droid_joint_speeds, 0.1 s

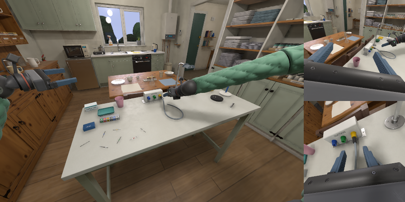R joints -44 127 34 126 -142 31 100, 765 -248 102, 74 29 -60, 19 -96 -23, 46. L joints 31 44 5 129 -101 60 -12, 686 295 309, 70 -71 -7, -71 -67 -20, 110. Torso joints 533. Camera 148 -16 464, 83 -15 -53, -18 -98 0

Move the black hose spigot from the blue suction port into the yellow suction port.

done
